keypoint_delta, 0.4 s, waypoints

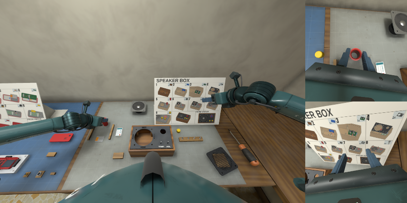R 299 353 396, -19 72 67, 97 2 26, 58. L -308 512 386, 16 77 62, 97 -1 -24, 36. Base. Head 0 43. Camera 570, 0 68 73, 100 0 0

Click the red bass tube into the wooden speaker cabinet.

L510458497483501500553500488 B500500500
